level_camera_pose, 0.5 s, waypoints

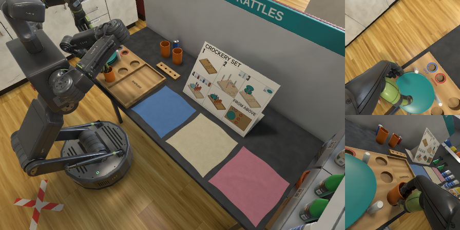R -391 866 904, 9 100 -1, 99 -9 -4, 3, tips 15 37 125, 23 55 125, 6 55 126, -10 43 56, -22 42 51. L -472 785 1135, 50 76 -41, 50 -64 -58, 67, tips 15 -6 125, 21 -88 125, 4 -88 125, -12 -88 122, -27 -90 109. Base. Camera 1753, 0 82 57, 100 0 0
R402716476509600499599491496003t500500500i500500500m500500500r500500500l500500500 L382696534550576459550436442067t500500500i500500500m500500500r500500500l500500500 B500500500

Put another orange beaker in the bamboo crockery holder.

R402716476509600499599491496021t500492500i500510500m500511500r500498508l501497508 Lt500501500l499500500
